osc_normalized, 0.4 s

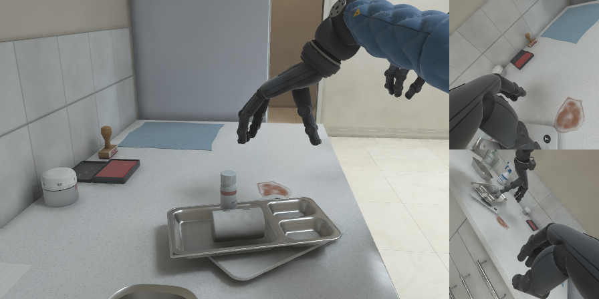R 364 111 169, 20 19 -96, 32 91 25, 23, tips 17 27 123, 25 66 124, 6 67 125, -13 40 66. L 371 503 139, 1 -1 -100, -84 -54 0, 96, tips 17 13 122, 29 -103 125, 6 -107 125, -18 -107 121. Camera -95 998 345, 74 -59 -33, -62 -78 -1

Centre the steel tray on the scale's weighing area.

[0.000, 0.000, 0.000, 0.000, 0.000, 0.000, 0.52, 0.000, 0.000, 0.000, 0.000, 0.000, 0.000, 0.000, 0.000, 0.000, 0.000, 0.000, 0.000, -0.131, -0.323, 0.247, 0.000, 0.000, 0.000, -0.99, 0.000, 0.000, 0.000, 0.000, 0.000, 0.000, 0.000, 0.000, 0.000, 0.000, 0.000, 0.000]
